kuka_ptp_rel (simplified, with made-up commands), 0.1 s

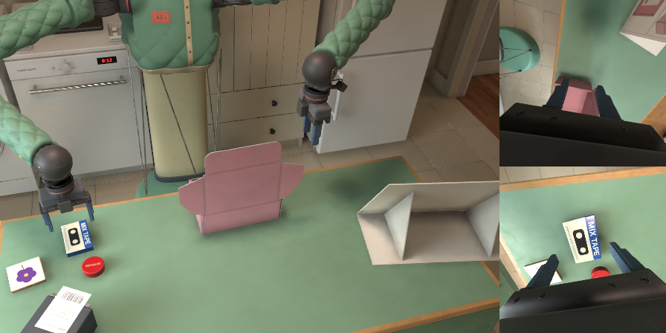R joints 87 51 -97 90 88 -81 28, 855 -353 78, 0 0 -100, -20 98 0, 96. L joints 114 51 -115 100 103 -81 -39, 799 322 247, 0 0 -100, 99 10 0, 50. Torso joints 722. Base. Camera 1851 -88 1092, -74 17 -66, 20 98 3

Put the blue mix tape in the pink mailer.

R: PTP_REL {A1 -0.65, A2 -0.10, A3 -0.07, A4 -0.13, A5 -0.40, A6 0.57, A7 0.04}
